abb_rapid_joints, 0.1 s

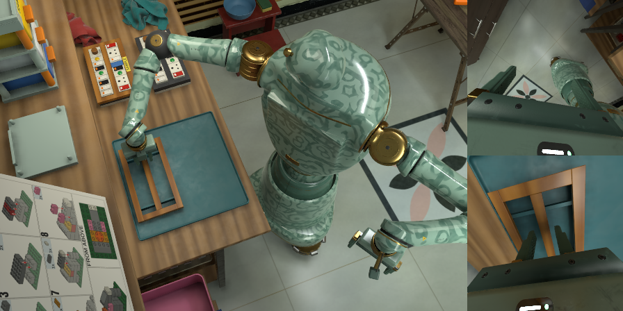R joints 107 66 -121 94 -111 77 125, 478 -425 821, 0 0 -100, -87 50 0, 38. L joints 60 93 -40 135 138 -117 83, 329 379 987, 0 0 -100, 0 -100 0, 110. Torso joints 271. Base. Camera 823 264 2214, -36 -29 -89, -64 77 1
T_ROB_R: MoveAbsJ [107.3,66.4,-121.5,94.5,-110.6,76.6,125.4], vmax, fine, tool0;
T_ROB_R: g_MoveTo 37.7;
T_ROB_L: MoveAbsJ [60.4,92.9,-40.5,135.0,137.7,-117.5,82.9], vmax, fine, tool0;
T_ROB_L: g_MoveTo 110.0;
Set_torso [270.7];
Set_base [0.0,0.0,0.0];

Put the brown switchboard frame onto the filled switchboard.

T_ROB_R: MoveAbsJ [104.7,65.1,-120.8,91.8,-108.3,74.9,124.6], vmax, fine, tool0;
T_ROB_L: MoveAbsJ [60.4,93.0,-40.5,135.1,137.7,-117.4,82.8], vmax, fine, tool0;
